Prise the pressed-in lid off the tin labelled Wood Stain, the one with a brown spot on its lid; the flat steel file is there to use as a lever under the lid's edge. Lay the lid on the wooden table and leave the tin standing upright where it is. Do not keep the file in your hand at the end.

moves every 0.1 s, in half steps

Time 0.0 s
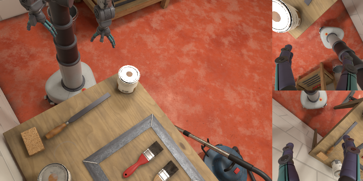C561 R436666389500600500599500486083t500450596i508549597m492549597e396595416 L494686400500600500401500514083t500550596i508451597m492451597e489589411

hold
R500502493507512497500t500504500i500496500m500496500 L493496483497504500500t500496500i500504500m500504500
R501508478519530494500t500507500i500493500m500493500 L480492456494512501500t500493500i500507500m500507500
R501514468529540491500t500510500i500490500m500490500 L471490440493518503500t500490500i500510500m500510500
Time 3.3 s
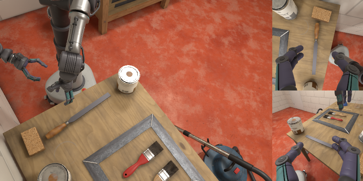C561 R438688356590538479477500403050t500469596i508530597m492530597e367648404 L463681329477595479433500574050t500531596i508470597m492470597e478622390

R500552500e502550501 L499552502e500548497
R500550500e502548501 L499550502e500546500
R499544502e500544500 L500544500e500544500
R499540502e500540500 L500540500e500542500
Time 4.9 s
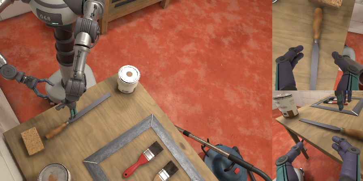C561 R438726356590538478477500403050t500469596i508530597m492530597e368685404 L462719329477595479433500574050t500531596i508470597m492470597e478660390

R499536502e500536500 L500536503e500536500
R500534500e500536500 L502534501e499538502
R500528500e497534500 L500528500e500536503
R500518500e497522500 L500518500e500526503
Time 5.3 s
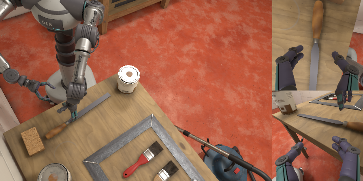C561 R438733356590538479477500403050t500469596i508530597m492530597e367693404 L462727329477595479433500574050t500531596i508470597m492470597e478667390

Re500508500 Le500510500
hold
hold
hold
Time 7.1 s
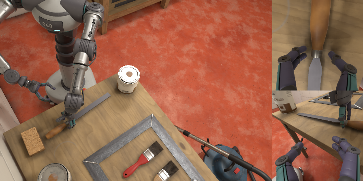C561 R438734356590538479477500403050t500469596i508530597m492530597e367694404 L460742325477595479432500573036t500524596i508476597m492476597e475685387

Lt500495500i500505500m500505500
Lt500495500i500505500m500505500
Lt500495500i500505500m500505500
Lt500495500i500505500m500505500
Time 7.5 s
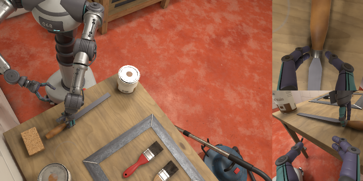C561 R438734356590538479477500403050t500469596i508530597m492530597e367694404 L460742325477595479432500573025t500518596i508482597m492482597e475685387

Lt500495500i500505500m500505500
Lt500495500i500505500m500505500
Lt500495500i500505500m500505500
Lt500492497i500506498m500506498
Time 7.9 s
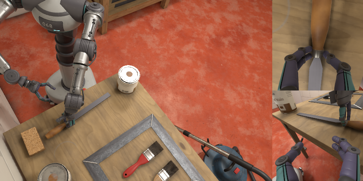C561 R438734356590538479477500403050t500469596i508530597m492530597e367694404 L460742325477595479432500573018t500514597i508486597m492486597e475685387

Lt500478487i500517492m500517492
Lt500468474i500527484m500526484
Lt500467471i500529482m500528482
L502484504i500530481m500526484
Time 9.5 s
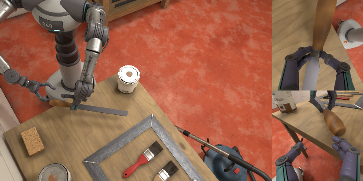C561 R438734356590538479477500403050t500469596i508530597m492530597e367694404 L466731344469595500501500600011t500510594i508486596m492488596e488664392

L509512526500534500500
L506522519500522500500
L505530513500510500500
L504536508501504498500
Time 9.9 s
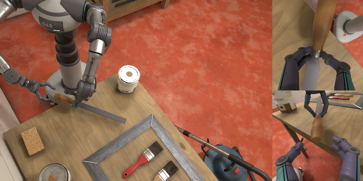C561 R438734356590538479477500403050t500469596i508530597m492530597e367694404 L467736348470595506519500598011t500510594i508486596m492488596e490665392

L504538505
L500530503
Lt500471478i500531479m500529481
hold
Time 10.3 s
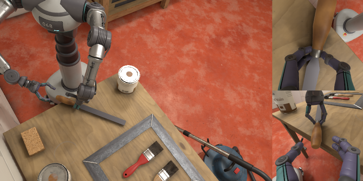C561 R438734356590538479477500403050t500469596i508530597m492530597e367694404 L468742349470595506520500598012t500510594i508486596m492488596e490669391

hold
L502498501
Rt500502500i500498500m500498500 L502500501t500476485i500525486m500523487
Rt500503500i500497500m500497500 Lt500491496i500509497m500509497
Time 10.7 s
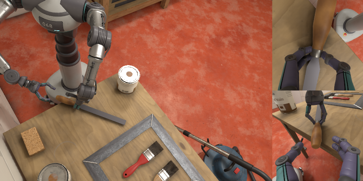C561 R438734356590538479477500403050t500469596i508530597m492530597e367694404 L468742349470595506520500598012t500510594i508487596m492488596e490669391

Rt500511500i500492500m500492500 Lt500501500i500500501m500499500
Rt500501500i500499500m500499500 Li500499500
Lm500499500
Lt500500499i500500499m500499499
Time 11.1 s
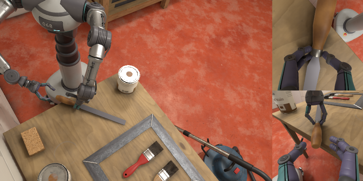C561 R438734356590538479477500403042t500473596i508527597m492527597e367694404 L468742349470595506520500598016t500513595i508484597m492487597e490669391

Lt500502500i500498500m500497500
Lt500507501i500493500m500491500
Lt500512501i500491500m500487500
Lt500510501m500490500
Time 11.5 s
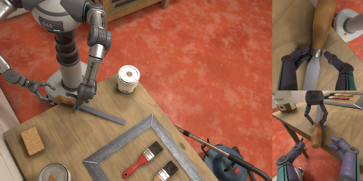C561 R438734356590538479477500403045t500471596i508528597m492528597e367694404 L468742349470595506520500598029t500519595i508479597m492479597e490669391

Lm500495500
Lm500499500
L500494500
L508468499499500502500t500501500
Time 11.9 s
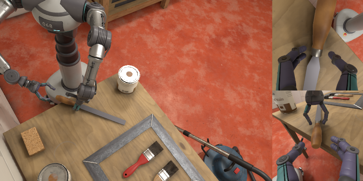C561 R438734356590538479477500403045t500471596i508528597m492528597e367694404 L468742349470595506520500598039t500525596i508475597m492474597e490669391

L518440498499498502500
L524426505500492507500
R504502501 L528422513501486513500
R525512496499504502500 L531418522502480518500
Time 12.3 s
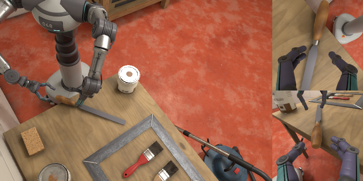C561 R438734356590538479477500403045t500471596i508528597m492528597e367694404 L473727350465594504514501599039t500525596i508475597m492474597e496660396

R549522491499506502500 L537418531503474524500
R557526489500506500500 L542424540499468529500
R554526490500506500500 L549434548498466530500
R547520489500506500500 L555448554497464532500
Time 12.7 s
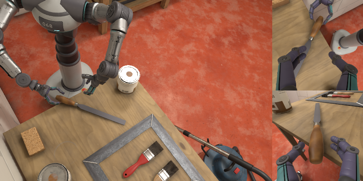C561 R449740354589538475473500404045t500471596i508528597m492528597e377699402 L482711358447585494491502600039t500525596i508475597m492474597e510651411

R539516491 L557462558495466531500
R526512494 L545478547494474525500
R518506496 L529490538499484519500e495474538
R511504495 L525490527498486513500e443446511
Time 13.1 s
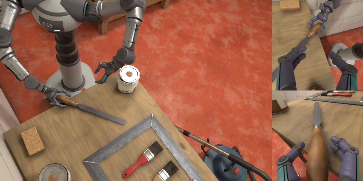C561 R456742352588538473471500404045t500471596i508528597m492528597e384702401 L491706368434572480472500596039t500525596i508475597m492474597e520649426

R510504497 L526486521493484510500e444452506
R511504498 L530488527495484511500e461468506
R508502499 L546492543494480518500e467474508
L556492555489474522500e473480510
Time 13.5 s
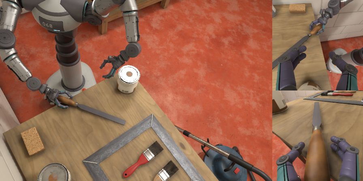C561 R458743352588538473471500404045t500471596i508528597m492528597e387703401 L498703375430565468459501591039t500525596i508475597m492474597e510640428

R500500500 L542492540490480515500e484490508
hold
hold
L500500500
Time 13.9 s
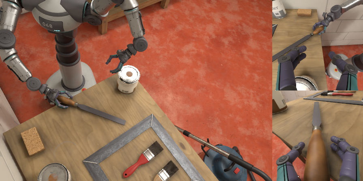C561 R457743351588538473471500404045t500471596i508528597m492528597e387703401 L504702380430558459451502587039t500525596i508475597m492474597e508639429

hold
Rt500502500i500498500m500498500 Lt500502500i500498500m500498500
Rt500505500i500495500m500495500 Lt500506500i500494500m500495500
Lt500509500i500491500m500492500
Rt500505500i500495500m500495500 Lt500511500i500489500m500490500
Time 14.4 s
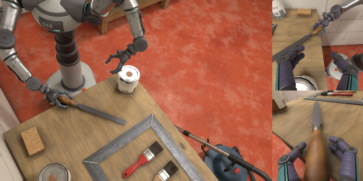C561 R457743352588538473471500404038t500475596i508524597m492524597e387703401 L504702380430558460451502587049t500530596i508470597m492470597e508639429

Rt500505500i500495500m500495500 Lt500511500i500488500m500488500
Rt500505500i500495500m500495500 Lt500512500i500488500m500488500
Rt500505500i500495500m500495500 Lt500511500i500489500m500488500
Rt500505500i500495500m500495500 Lt500509500i500491500m500491500
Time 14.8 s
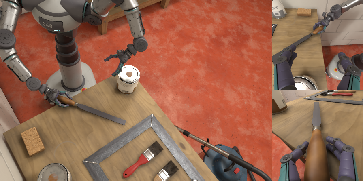C561 R457743352588538473471500404028t500480596i508519597m492519597e387703401 L504702380430558460451502587078t500545596i508456597m492456597e508639429

Rt500499500i500495500m500495500
Rt500499500i500495500m500495500
Ri500495500m500495500
Ri500495500m500497500
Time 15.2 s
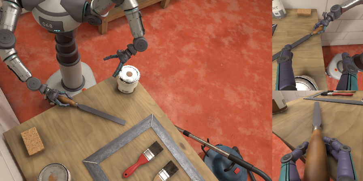C561 R457743351588538473471500404024t500479596i508514597m492515597e387703401 L504702380430558460451502587083t500550596i508450597m492450597e508639429

Rt500510497i500493498m500493498
Rt500526489i500483492m500482492
Rt500535477i500473484m500473484
Rt500535474i500472482m500471482
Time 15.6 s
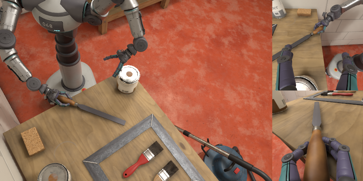C561 R458743351588538473471500404019t500482596i508512596m492513597e387703401 L504702380430558460451502587083t500550596i508450597m492451597e508639429

R496494502t500535473i500471481m500470481 L504500505499498502500
R484476508500502500500t500534474 L521498522497490508500e502500504
R470458515 L541498539493482513500e505500503
R459450527500500500500 L548498547492480514500e511504505
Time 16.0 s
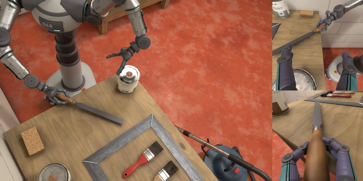C561 R454739353588539472470500405018t500483595i508512596m492513596e381699401 L508702384430554453445501584083t500550596i508450597m492451597e509639430

R452450539502498501500 L548502547490480515500e518508506
R448450552500496503500 L548504547490482515500e522514501
R449452562502494504500 L549506545490482515500e525518493
R453450569501492506500 L551510542488480513500e533526489
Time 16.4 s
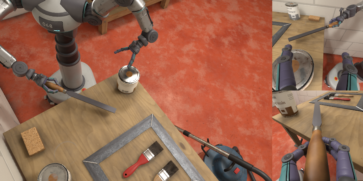C561 R443729364588541475473500404018t500483595i508512596m492513596e366687405 L519702394432542440434501575083t500550596i508450597m492451597e513642430

R457446570503492507500 L551518539488478513500e538534488
R463444572503492507500 L550528533485476514500e544544487
R468442573503494507500 L547536527485476514500e548554485
R476440574501492508500 L546542518486478512500e549558493
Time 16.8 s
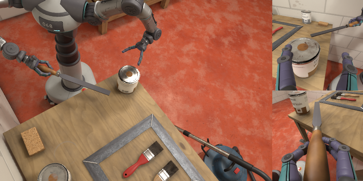C561 R435717379586546480477500403018t500483595i508512596m492513596e355672414 L530708401441528425422500562083t500550596i508450597m492451597e523651427

R485440573501492508500 L541548512485480511500e550560506
R498442568501492508500 L534556504485480511500e545564505
R510446559503494507500 L526554499489482509500e536560504
R521458542502496504500 L514532498494490505500
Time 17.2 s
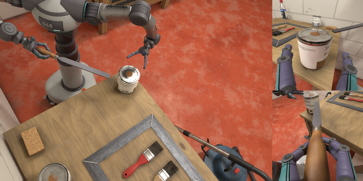C561 R434705394584552485482500402018t500483595i508512596m492513596e355656424 L538719402451515414413499550083t500550596i508450597m492451597e532665428

R527470527500496503500
R518482513
hold
hold
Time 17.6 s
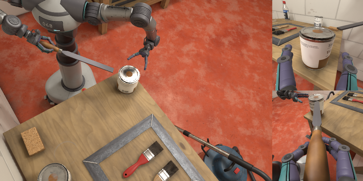C561 R438701397583553486484500401018t500483595i508512596m492513596e358652425 L538720402452514414413499549083t500550596i508450597m492451597e533666428

hold
L500500500t500502499i500499499m500498499
Lt500509495i500492495m500491495
Lt500517489i500483489m500483489
Lt500519485i500479485m500480485
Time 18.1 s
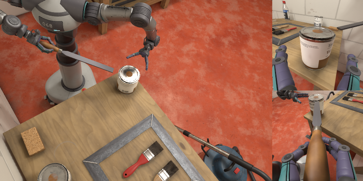C561 R438701397583553486484500401018t500483595i508512596m492513596e358652425 L538720402451514414413499549083t500562589i508439591m492439591e533666428

Lt500515487i500484487m500484487
hold
hold
Li500498498
hold
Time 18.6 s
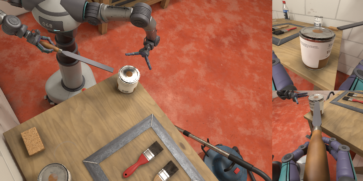C561 R438701397583553486484500401018t500483595i508512596m492513596e358652425 L538720402451514414413499549083t500573579i508428581m492427580e533666428

R501498498 L492500487t500497503i500502502m500503503
R504500498498498499500 L482504467t500496504i500504504m500504504
R507500497 L477506456498500499500t500496504m500505504
R508500499498498499500 L475504455i500503503e487496476
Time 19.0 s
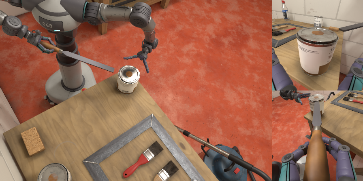C561 R438701397584553487485499401018t500483595i508512596m492513596e358652424 L535721396451514414413500549083t500569583i508431584m492431584e532665427

R508500499497498500500 L479504460e487498473
R507500497 L482506467
R507498497498498499500 L484504471m500502502
R507500500498496499500 L486502475t500494506i500507505m500507506
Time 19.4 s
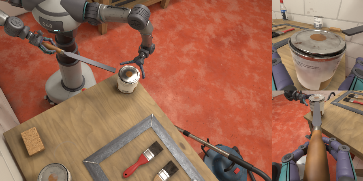C561 R440701396584553487486498401018t500483595i508512596m492513596e360653423 L531722388452514414413500549083t500568583i508432585m492434586e531665423

R506500499 L490502483t500499500i500499499m500498499
L495500494t500499501m500501501
L498500499t500492505i500503502m500507504
Lt500502498i500499498m500497497
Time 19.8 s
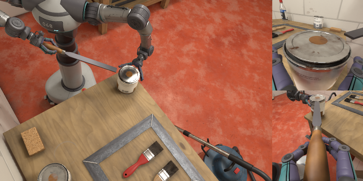C561 R441701396584553488488497401018t500483595i508512596m492513596e360653422 L530722386451514414413500549083t500565587i508433586m492437589e530665423

Lt500498501i500501501m500498499
Lt500501499i500498498m500505503
Lt500496503i500503502m500501500
Lt500496503m500499498
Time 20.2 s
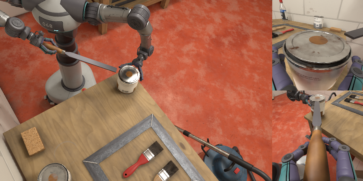C561 R441701396584553488488497401018t500483595i508512596m492513596e360653422 L530722386452514414413500549083t500563588i508435587m492440591e530665423

Lt500495503i500504502m500499499
R499498502500500500500 Lt500496503i500504503m500504503
Lt500496503i500505503
Lt500496503i500505504m500506504
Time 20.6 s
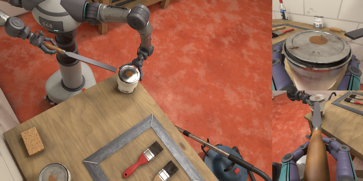C561 R441701396584554488488497401018t500483595i508512596m492513596e360652423 L530722386452514414413500549083t500558591i508439590m492440591e530665423

Lt500495503i500505503m500507504
Lt500495503i500505503m500507504
Lt500499500i500505503m500506503
Li500505503m500501501
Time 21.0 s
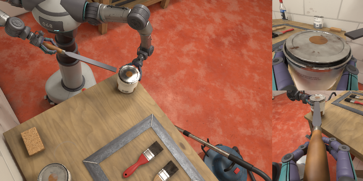C561 R441701396584554488488497401018t500483595i508512596m492513596e360652423 L530722386452514414413500549083t500555593i508444593m492445594e530665423

Lt500492503m500507503
Li500504502
R500498500 Lt500491504m500508503
hold
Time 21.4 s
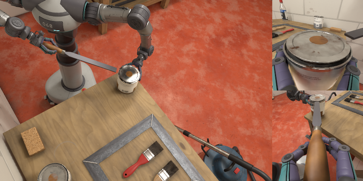C561 R441701396584554488488497401018t500483595i508512596m492513596e361652423 L530722386452514414413500549083t500554593i508445593m492446594e530665423

Lm500507503
hold
hold
hold
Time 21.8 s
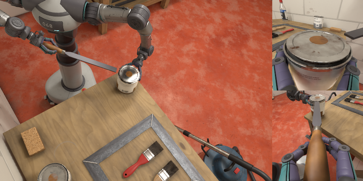C561 R441701396584554488488497401018t500483595i508512596m492513596e361652423 L530722386451514414413500549083t500554593i508445594m492446594e530665423

hold
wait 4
Li500503501m500506503
Lt500496502i500501500m500503501
Lt500501500i500499500m500500499
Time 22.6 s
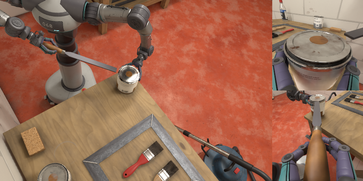C561 R441701396584554488488497401018t500483595i508512596m492513596e361652423 L530722386451514414413500549083t500555593i508445593m492446594e530665423

Li500499500m500499500
Lt500500499i500499500m500499500
Lt500500499i500499499m500499499
Lt500501499i500498498m500498498
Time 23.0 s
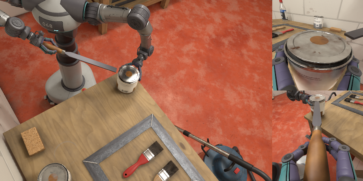C561 R441701396584554488488497401018t500483595i508512596m492513596e361652423 L530722386451514414413500549083t500557592i508443593m492445593e530665423

Lt500505497i500495496m500494496
Lt500507495i500493495m500492495
Lt500506496i500495496
Li500497498
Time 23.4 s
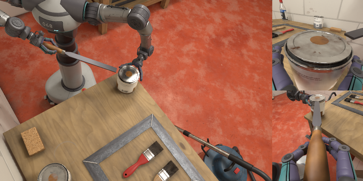C561 R441701396584554488488497401018t500483595i508512596m492513596e361652423 L530722386452514414413500549083t500564587i508437588m492437589e530665423

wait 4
Lt500499501i500501501
Lt500496503i500504503m500503502
Li500503502
Lt500496503i500503502
Lt500495503i500505503m500504503
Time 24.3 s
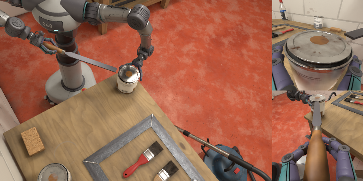C561 R441701396584554488488497401018t500483595i508512596m492513596e361652423 L530722386452514414413500549083t500560590i508440590m492439590e530665423

Lt500495504i500506504m500506504
Rt500534475i500471482m500470480 Lt500494504m500506504
Lt500498501i500505503m500507504
Li500506503m500507503
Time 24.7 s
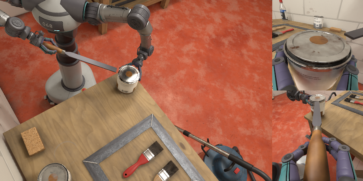C561 R441701396584554488488497401018t500483595i508512596m492512596e361652423 L530722386451514414413500549083t500556593i508445593m492445594e530665423

Li500501501m500503502
Lt500489505i500506503m500506503
Li500506502m500506502
hold
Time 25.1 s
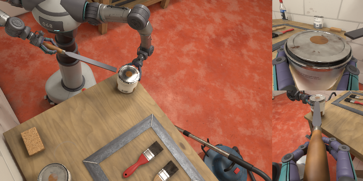C561 R441701396584554488488497401018t500483595i508512596m492512596e361652423 L530722386452514414413500549083t500555593i508446594m492446595e530665423

Lm500507502
Li500506503
Lm500507503
hold
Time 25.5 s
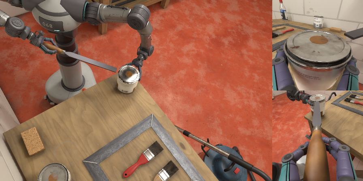C561 R441701396584554488488497401018t500483595i508512596m492512596e361652423 L530722386451514414413500549083t500555593i508446594m492447594e530665423

R501500498
R508500496501500498500
R516498494504500498500
R518498496
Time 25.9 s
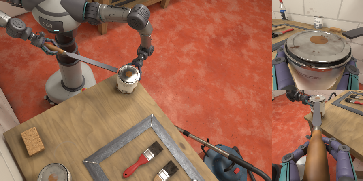C561 R443701395584553489488499401018t500483595i508512596m492512596e362653421 L530722386452514414413500549083t500555593i508446594m492447594e530665423

R514500498
R511500498
R514498498
R517498497 Lt500494502i500510504m500510504
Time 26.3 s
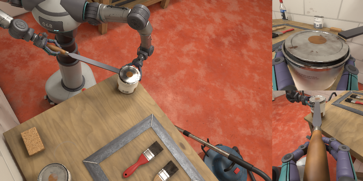C561 R445701395584553489487499401018t500483595i508512596m492512596e364653420 L530722386452514414413500549083t500552595i508443593m492444593e530665423

R516500499
R513502499 Li500513506m500513506
Li500510504
Lt500494503i500509504m500509504
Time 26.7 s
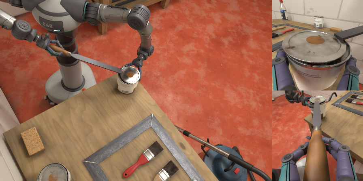C561 R448702394584553489488499401018t500483595i508512596m492512596e366653418 L530722386452514414413500549083t500554593i508446594m492447595e530665423

Li500507503
hold
hold
hold
